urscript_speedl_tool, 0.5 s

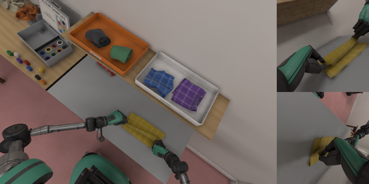R 236 931 79, 24 64 73, -92 38 -3, 0, tips 15 40 125, 17 51 125, 6 45 63, -10 43 56, -22 42 51. L 26 936 198, 58 82 1, -71 51 -48, 0, tips 15 -39 125, 17 -52 126, 6 -45 63, -10 -43 56, -22 -42 51. Base. Camera 978, 10 91 40, 99 -11 0

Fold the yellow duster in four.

speedl(in_tool([0.037, 0.034, -0.024, 0.01, 0.00, -0.01]), a=5) # right
rq_move(255) # right
set_thumb([0.000, 0.000, 0.000]) # right
set_index([0.000, 0.000, 0.000]) # right
set_middle([0.000, 0.000, 0.000]) # right
set_ring([0.000, 0.000, 0.000]) # right
set_little([0.000, 0.000, 0.000]) # right
speedl(in_tool([0.022, 0.059, 0.001, 0.10, 0.00, 0.03]), a=5) # left
rq_move(254) # left
set_thumb([0.000, 0.000, 0.000]) # left
set_index([0.000, 0.000, 0.000]) # left
set_middle([0.000, 0.000, 0.000]) # left
set_ring([0.000, 0.000, 0.000]) # left
set_little([0.000, 0.000, 0.000]) # left
set_base([0.000, 0.000, 0.000])
